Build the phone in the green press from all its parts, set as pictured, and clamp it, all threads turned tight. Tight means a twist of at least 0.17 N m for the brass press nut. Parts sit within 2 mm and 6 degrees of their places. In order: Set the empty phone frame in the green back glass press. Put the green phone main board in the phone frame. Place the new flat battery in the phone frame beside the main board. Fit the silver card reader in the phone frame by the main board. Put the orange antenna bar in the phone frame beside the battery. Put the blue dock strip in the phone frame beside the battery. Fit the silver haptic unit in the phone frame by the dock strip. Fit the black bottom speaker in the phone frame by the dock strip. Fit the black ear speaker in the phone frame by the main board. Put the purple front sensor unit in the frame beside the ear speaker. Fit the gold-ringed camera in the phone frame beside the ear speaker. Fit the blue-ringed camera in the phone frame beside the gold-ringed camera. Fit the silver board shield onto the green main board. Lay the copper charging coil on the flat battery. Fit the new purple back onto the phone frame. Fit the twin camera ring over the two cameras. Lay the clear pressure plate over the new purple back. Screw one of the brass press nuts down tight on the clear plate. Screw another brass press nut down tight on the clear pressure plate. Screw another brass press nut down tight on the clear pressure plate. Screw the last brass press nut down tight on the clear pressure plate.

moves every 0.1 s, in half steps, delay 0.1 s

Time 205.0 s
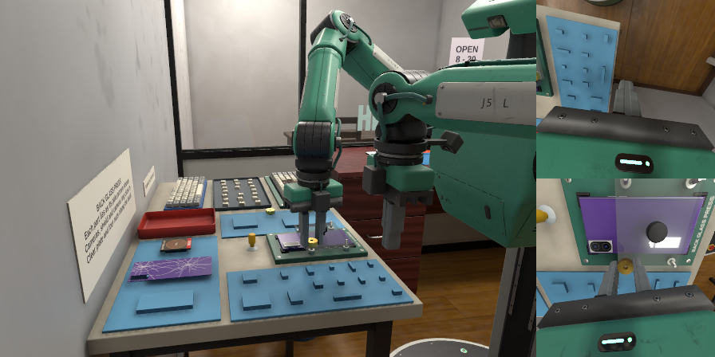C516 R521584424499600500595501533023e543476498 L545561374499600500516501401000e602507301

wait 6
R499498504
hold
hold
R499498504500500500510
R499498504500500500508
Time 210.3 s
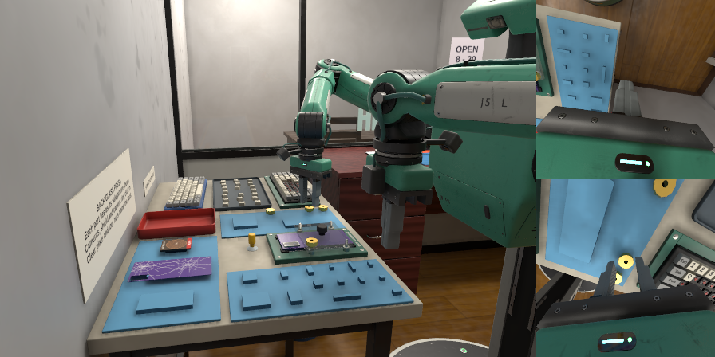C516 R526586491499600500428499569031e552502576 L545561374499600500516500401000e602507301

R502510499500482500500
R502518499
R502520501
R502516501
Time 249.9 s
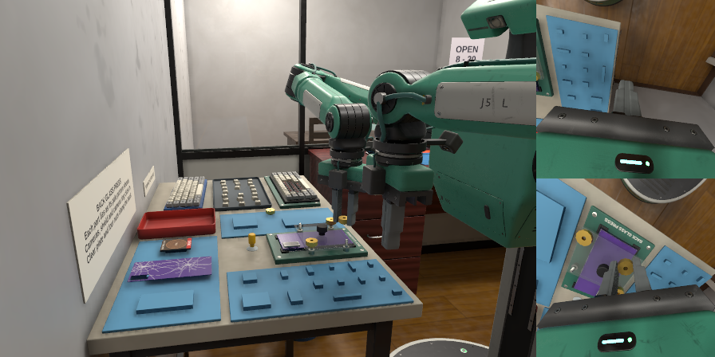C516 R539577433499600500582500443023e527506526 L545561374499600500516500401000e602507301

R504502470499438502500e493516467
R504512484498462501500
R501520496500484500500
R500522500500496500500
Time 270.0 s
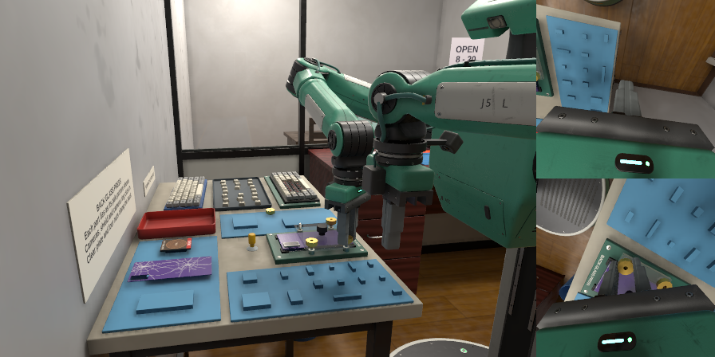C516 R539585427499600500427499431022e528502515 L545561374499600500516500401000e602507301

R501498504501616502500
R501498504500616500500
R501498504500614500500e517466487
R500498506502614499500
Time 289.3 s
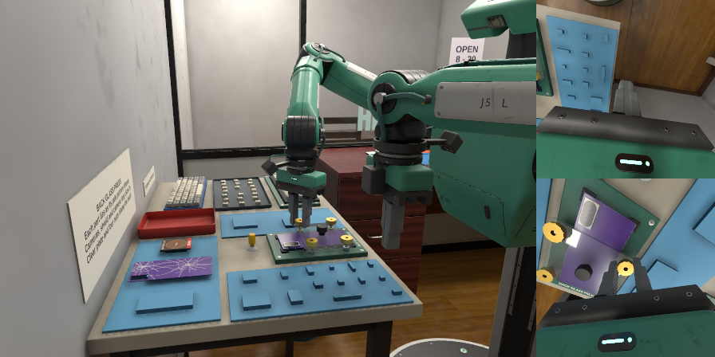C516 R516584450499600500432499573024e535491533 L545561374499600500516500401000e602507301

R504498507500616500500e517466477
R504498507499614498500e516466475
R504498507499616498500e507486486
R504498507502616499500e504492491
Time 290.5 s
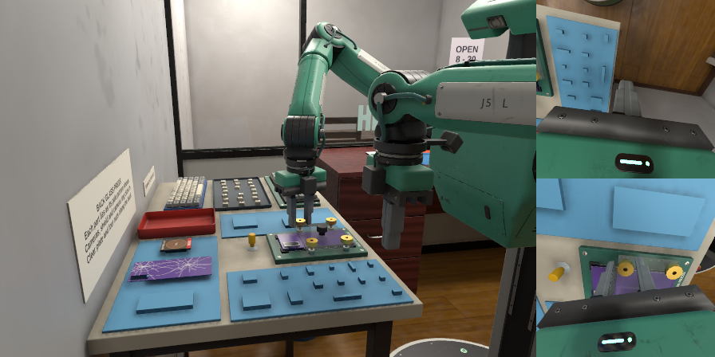C516 R516584451499600500587501550030e540480527 L545561374499600500516500401000e602507301

R501500502500384500500
R502498499500384500500
R502498501500384500500
R502498501500384500500e485532514
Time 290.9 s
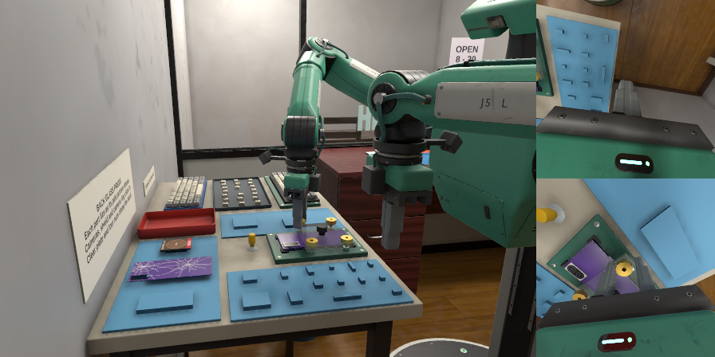C516 R516584451499600500522500598030e536489533 L545561374499600500516500401000e602507301

R502498501500384500500
R502498499500384500500
R502500501500386500500e489532511
R501498502500386500500
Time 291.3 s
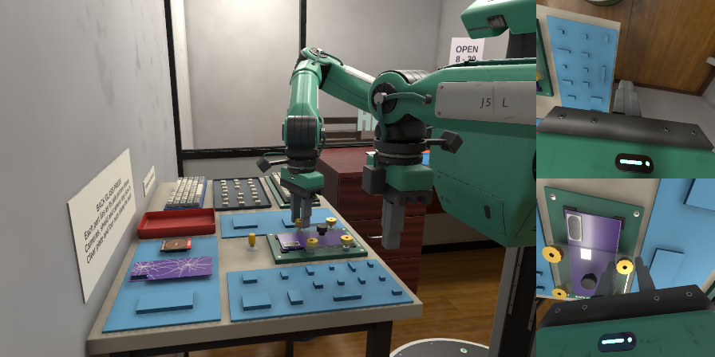C516 R517584451499600500442499581030e533496536 L545561374499600500516500401000e602507301

R501498502500384500500
R501498502500384500500e490530509
R502498501498386501500
R502498501500386500500e493522506
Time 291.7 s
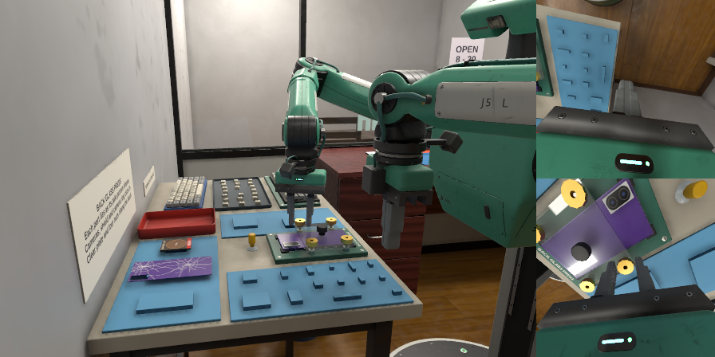C516 R516584451499600500401499512030e532502538 L545561374499600500516500401000e602507301

R502500501500386500500
R502498499500386500500
R502500501500384500500e495520503
R501498502500384500500
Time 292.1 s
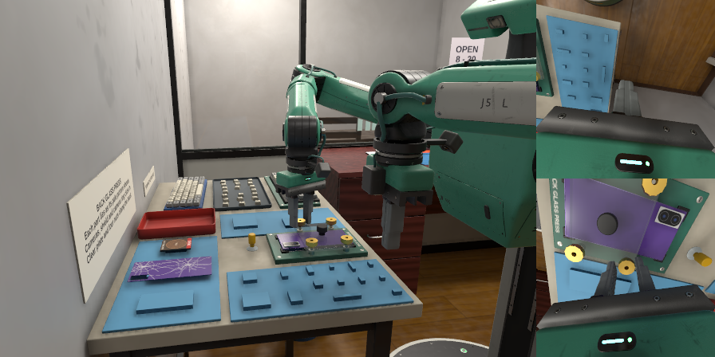C516 R517584451499600500424499435030e530507540 L545561374499600500516500401000e602507301

R501498502500384500500
R501498502500386500500e495522503
R502500501500390500500
R502498501500418500500
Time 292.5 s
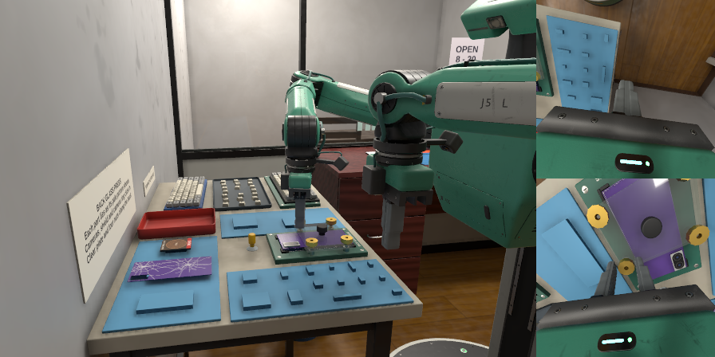C516 R516584451499600500498500400030e529511541 L545561374499600500516500401000e602507301

R502498499500458500483
R500498500500524500500
R501500502500582500500e502484493
R501500502500610500500
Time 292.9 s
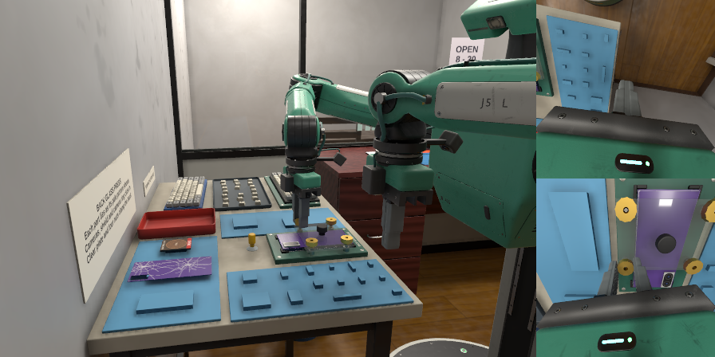C516 R517584451499600500527500404024e529513541 L545561374499600500516500401000e602507301

R501500504500616500500
R501500504500616500500e504480493
R501500504500614500500
R501500504500614500500
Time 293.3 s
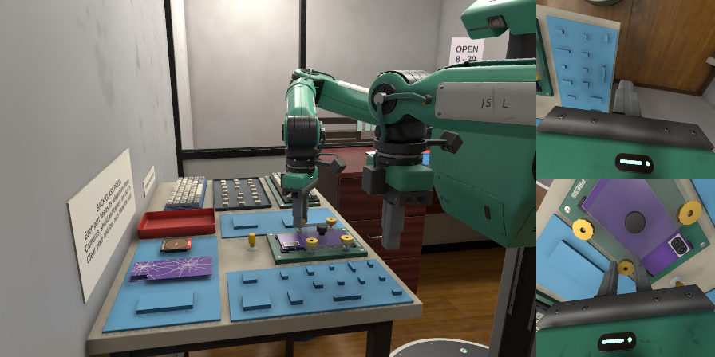C516 R517584450499600500448499414024e530508540 L545561374499600500516500401000e602507301

R501500504500616500500
R501500504500618500500e506476490
R502500506500618500500
R502500506502616499500
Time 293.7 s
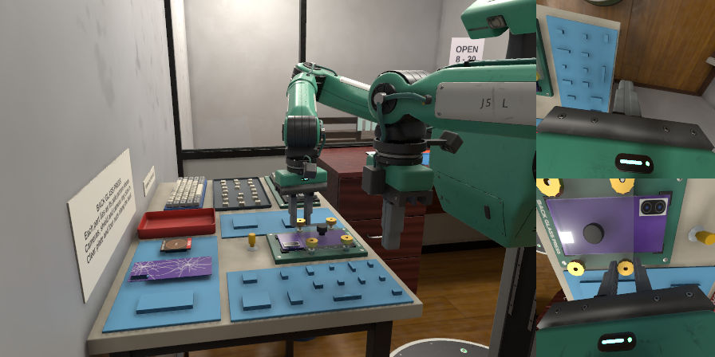C516 R516584450499600499402499481024e531504539 L545561374499600500516500401000e602507301

R502500506502614499500e507474488
R501500504500616500500
R501498504500616500500
R501500504500616500500e510470485
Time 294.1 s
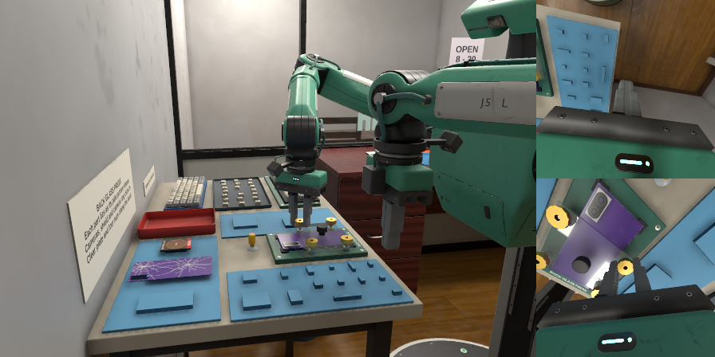C516 R516584451499600500420499560022e533498537 L545561374499600500516500401000e602507301

R501500504501614502500
R501500504500616500500
R501500504500616500500
R501500504500614500500
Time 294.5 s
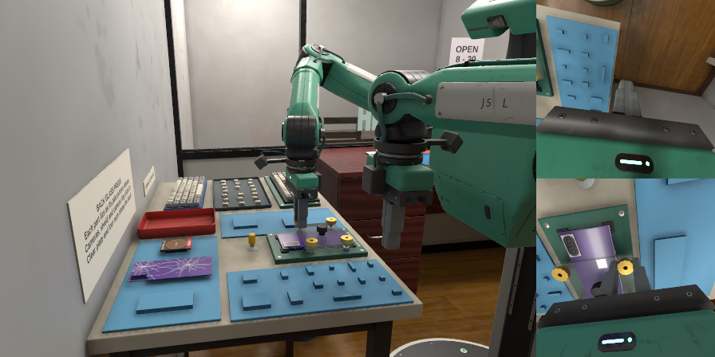C516 R517584450499600500491500600022e535492534 L545561374499600500516500401000e602507301

R500500506500616500500e516462475
R500500506502616499500
R500500506502612499500
R500500506502600501500
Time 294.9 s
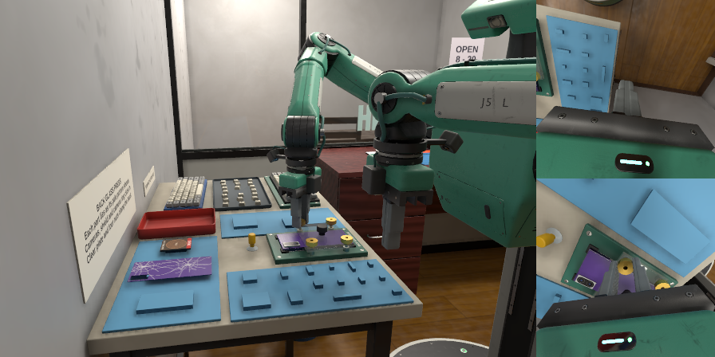C516 R517584450499600499568501573022e538485529 L545561374499600500516500401000e602507301

R500498506502584501500
R500498506500550500500
hold
hold
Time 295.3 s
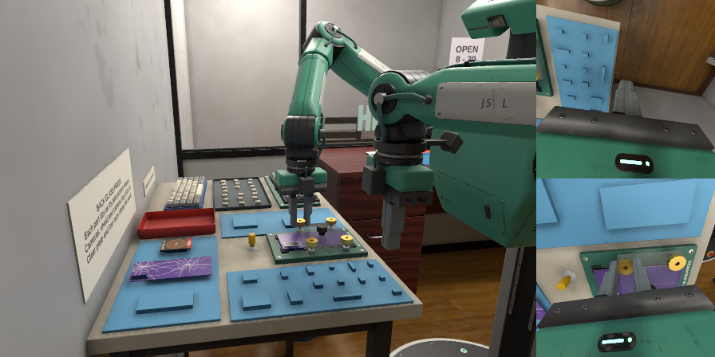C516 R517584450499600499597501524022e541479525 L545561374499600500516500401000e602507301

hold
R502498506502454501510
R502498506502408501508
R501500504500386500500
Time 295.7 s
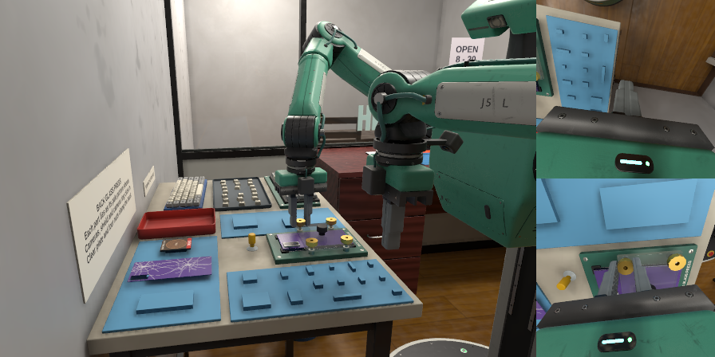C516 R517584450499600500594501534032e540480526 L545561374499600500516500401000e602507301

R501500502500384500500
R502498501500384500500e482538519
R502498501500384500500
R502498501500384500500
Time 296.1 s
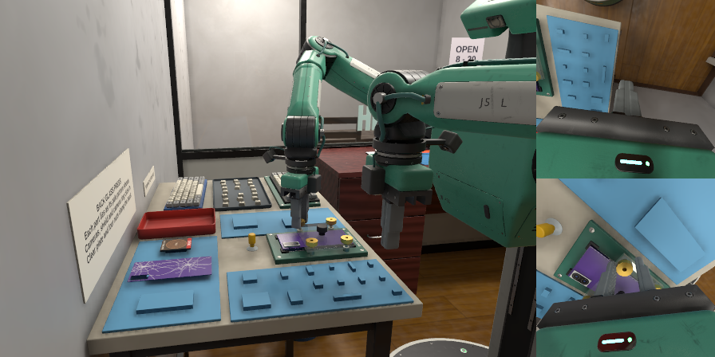C516 R516584451499600500538500592030e536488532 L545561374499600500516500401000e602507301

R501498502500386500500e485534514
R501498502500386500500
R502498499500384500500
R502500501500384500500e490528509
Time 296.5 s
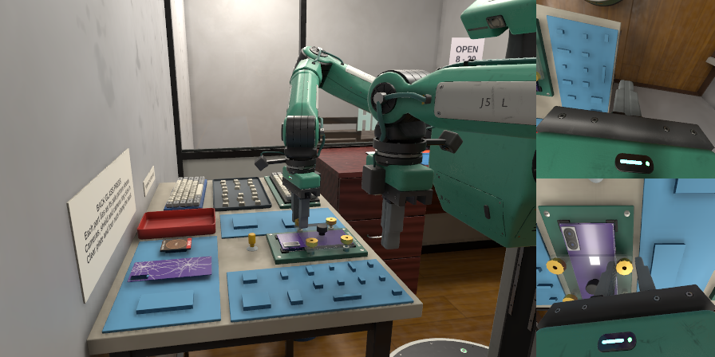C516 R516584451499600500458499591030e534495535 L545561374499600500516500401000e602507301

R502500501500386500500
R502498501498386501500
R502498501500386500500e490528511
R501498502500384500500
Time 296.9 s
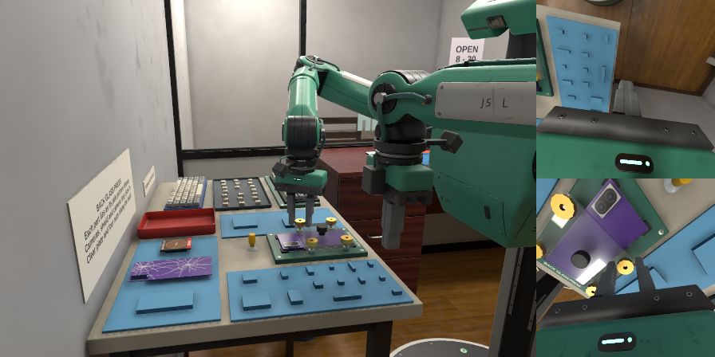C516 R517584451499600500404499529030e532501538 L545561374499600500516500401000e602507301

R502498499500384500500e493524504
R501500502500386500500
R502498501500384500500
R502498501500384500500e494520502
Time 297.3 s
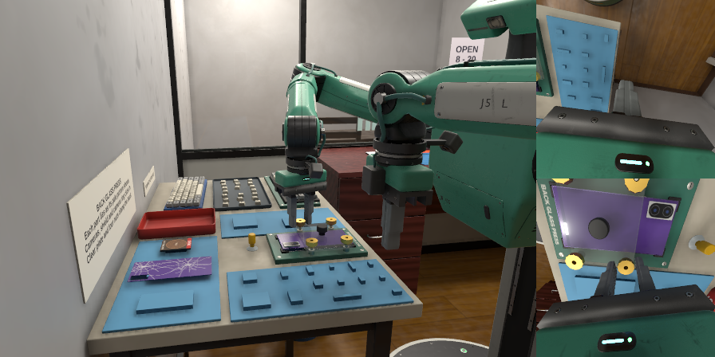C516 R516584451499600500414499449030e530506539 L545561374499600500516500401000e602507301

R501500502500386500500
R501498502500386500500
R501498502500386500500e495520503
R502498501500384500500
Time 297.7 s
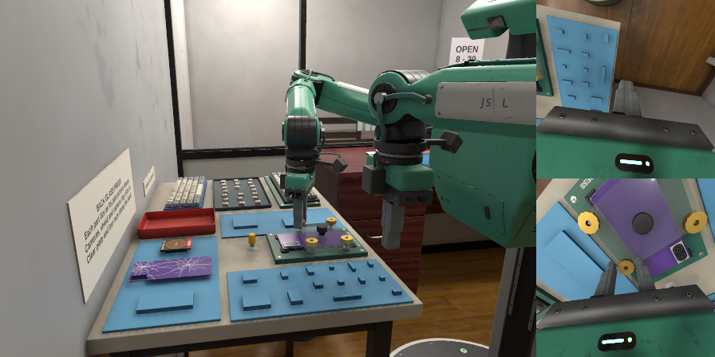C516 R516584451499600500480500402030e529511541 L545561374499600500516500401000e602507301

R502498501500384500500
R502500501500384500500e496516501
R502500501500392500500
R502498501500432500500
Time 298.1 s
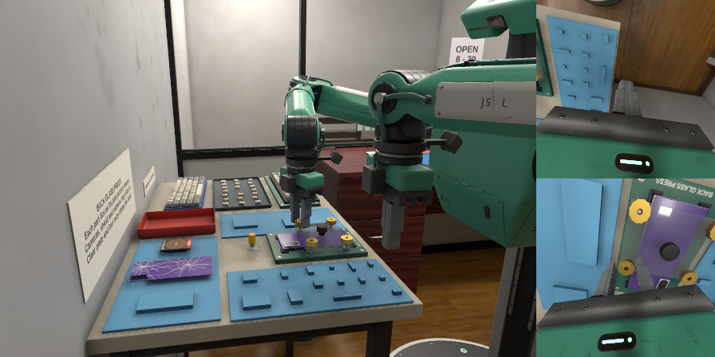C516 R516584451499600500560500420030e529514542 L545561374499600500516500401000e602507301

R502498501500482500483
R501498502501542502500
R501498502500590500500e503486495
R501498502500612500500
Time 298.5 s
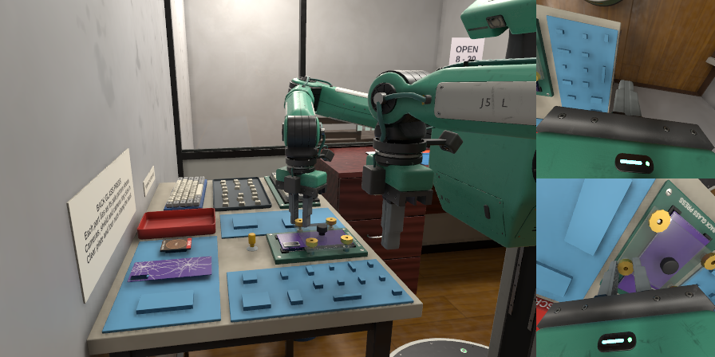C516 R517584451499600500573501432023e528515542 L545561374499600500516500401000e602507301

R501498502500614500500
R501498502500616500500
R501498502500616500500e503482497
R501498504500616500500
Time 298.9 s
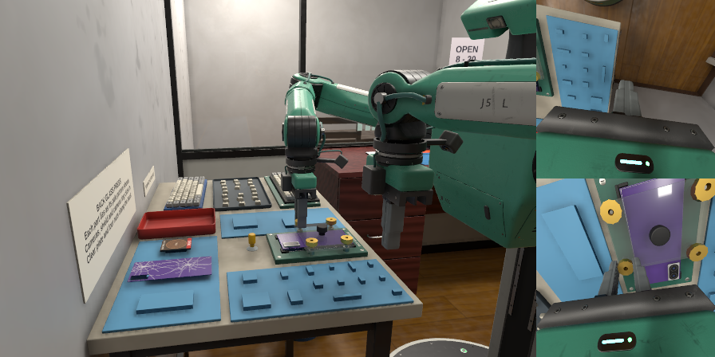C516 R517584451499600500500500400022e529512541 L545561374499600500516500401000e602507301

R501498504501616502500e504478493
R501498504501616502500
R501498504500614500500e506476490
R501498504500614500500
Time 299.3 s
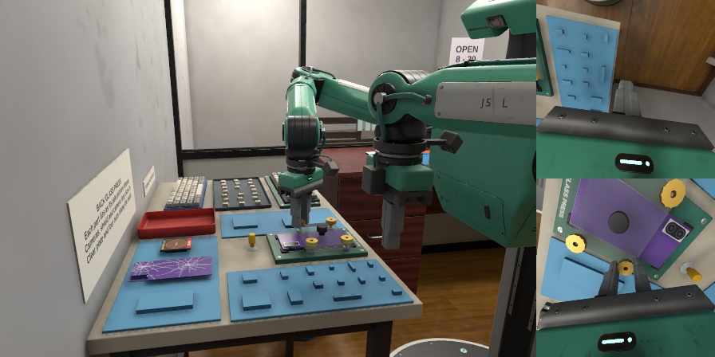C516 R517584450499600500426499433022e530507540 L545561374499600500516500401000e602507301

R502498506500616500500
R502498506500616500500
R502498506500616500500e508474490
R502498506500616500500
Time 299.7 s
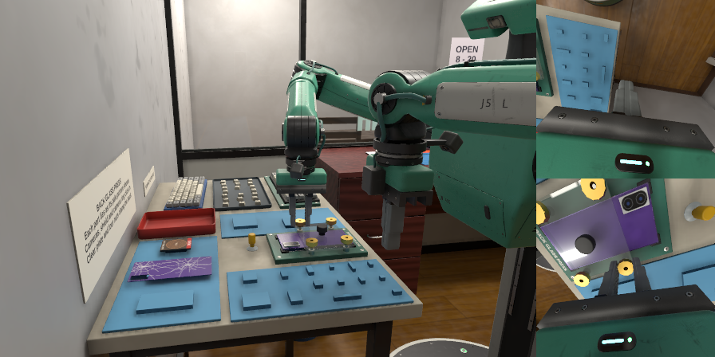C516 R516584450499600500400499510022e531503539 L545561374499600500516500401000e602507301

R502498506502616499500
R503498505502616499500
R503498505500616500500e510470485
R503498505500616500500
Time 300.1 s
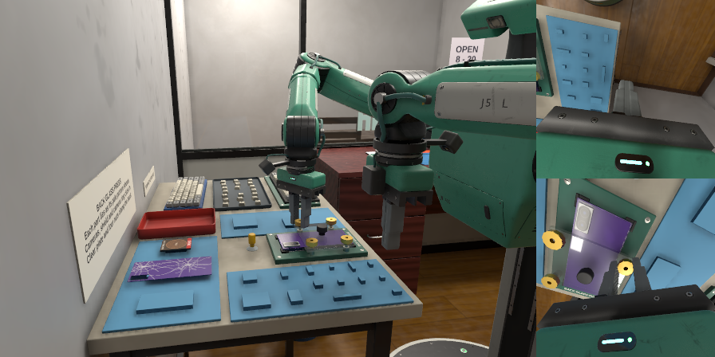C516 R516584450499600500441500580022e533497536 L545561374499600500516500401000e602507301

R503498505500614500500
R503498505500614500500e511468480
R503498505500616500500
R503498505500616500500
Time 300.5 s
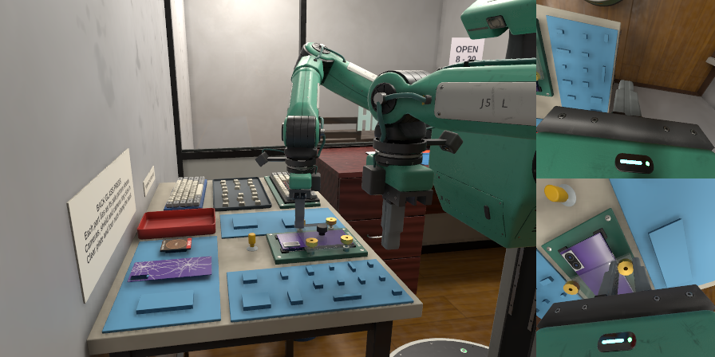C516 R516584450498600500520501598022e535490533 L545561374499600500516500401000e602507301

R503498505499614498500e518466473
R503498505499602498500
R503498503500588500500
R501498504500552500500
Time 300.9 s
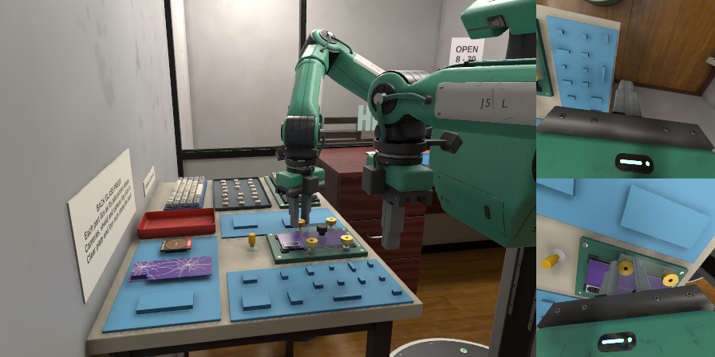C516 R516584450499600500584501554022e539483528 L545561374499600500516500401000e602507301

R501498504500512500510
R501498504500456500508
R503498503500410500500
R502500501500388500500
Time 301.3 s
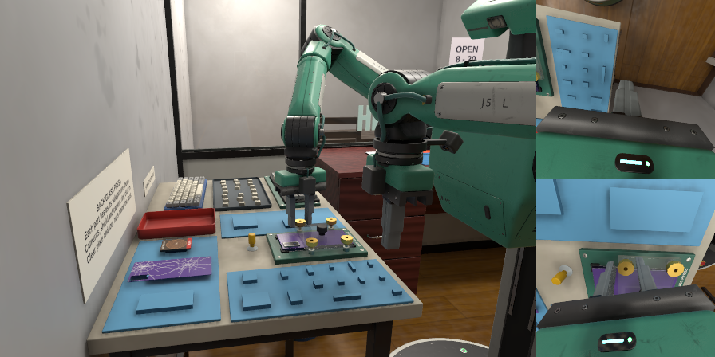C516 R516584451499600500590501544032e540482528 L545561374499600500516500401000e602507301

R502500501500386500500
R501498502500384500500e482538517
R502498501501384502500
R502498501501384502500
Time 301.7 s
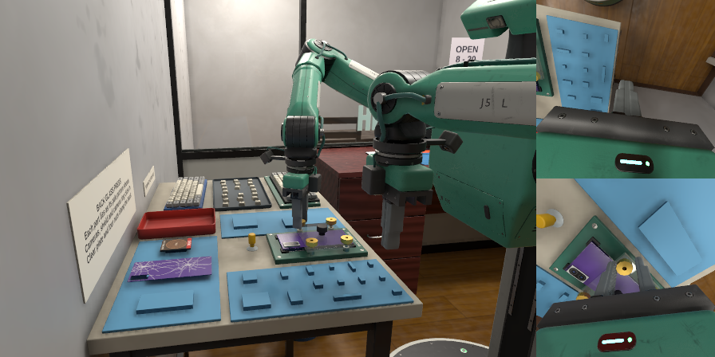C516 R516584451499600500529500596030e536490533 L545561374499600500516500401000e602507301

R502500501500386500500e487534514
R500498500500386500500
R501498502500384500500
R502498501500384500500e489530511
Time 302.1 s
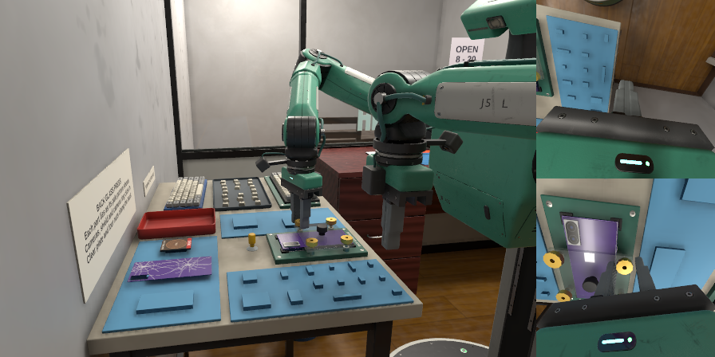C516 R516584451499600500448499586030e533496536 L545561374499600500516500401000e602507301

R502498501500386500500
R502498501500386500500e491524506
R501500502500384500500
R502500501500384500500
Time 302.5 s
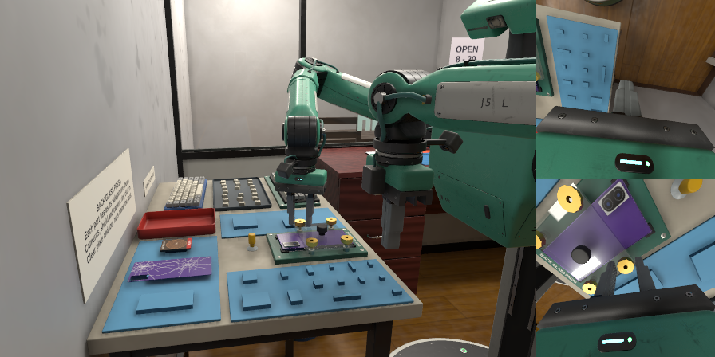C516 R516584451499600500402499519030e531502538 L545561374499600500516500401000e602507301

R502498501500386500500e493524506
R502498501500386500500
R500498500500386500500e495520503
R501500502500384500500
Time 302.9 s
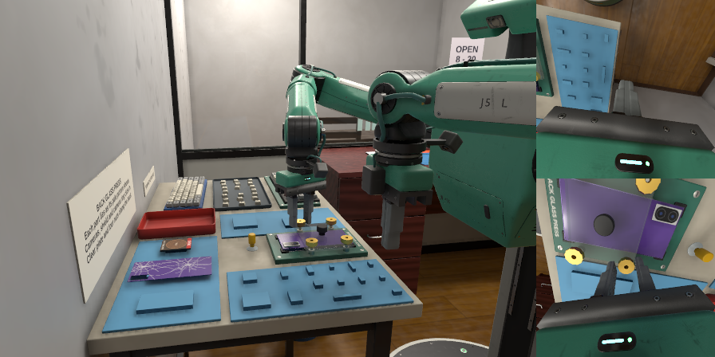C516 R517584451499600500420499440030e530507540 L545561374499600500516500401000e602507301

R501498502500384500500
R502498501500386500500e496516501
R502498501500386500500
R502498499500384500500
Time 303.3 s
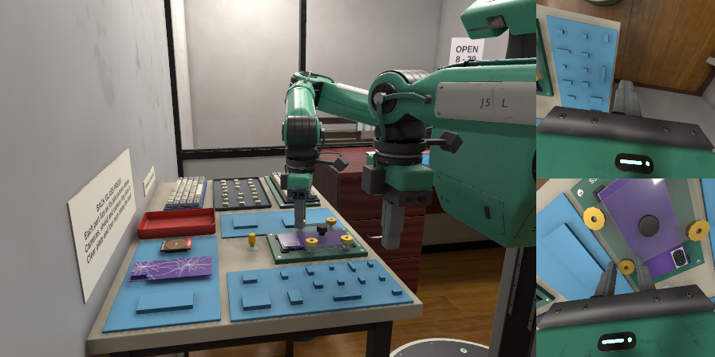C516 R516585451499600500491500400030e529511541 L545561374499600500516500401000e602507301

R501498502500392500500e496518499
R501500502500432500500
R502498501501474502500
hold
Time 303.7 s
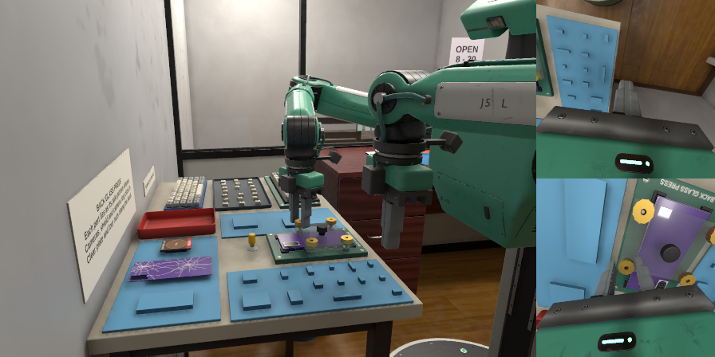C516 R516584451499600500558500418030e529514542 L545561374499600500516500401000e602507301

R502498501500500500500
hold
R501498502500494500500
R502498501500454500500
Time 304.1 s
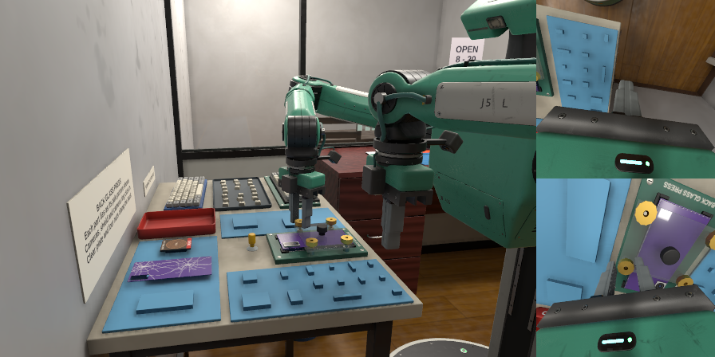C516 R516584451499600500560501420030e529514541 L545561374499600500516500401000e602507301

R502498501500420500500
R502500501500436500500
R501500502500474500500
R501498502
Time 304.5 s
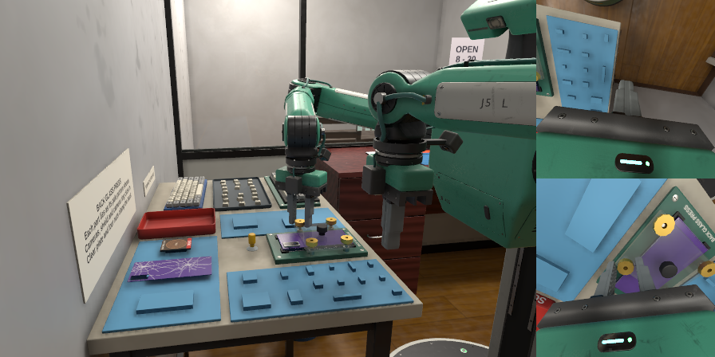C516 R517584451499600500586501449030e528516542 L545561374499600500516500401000e602507301

hold
R502498501500508500488
R502498501500546500500e501488496
R501498502500588500500
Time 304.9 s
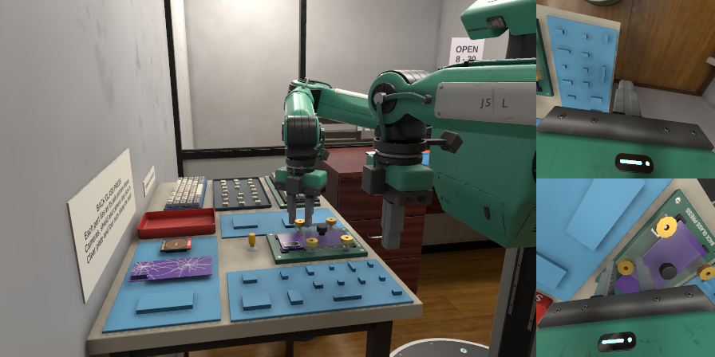C516 R516584451499600500586501449024e528516542 L545561374499600500516500401000e602507301

R501498502500610500500
R501498502500616500500e503484495
R501498502500616500494
R501498502501616502500
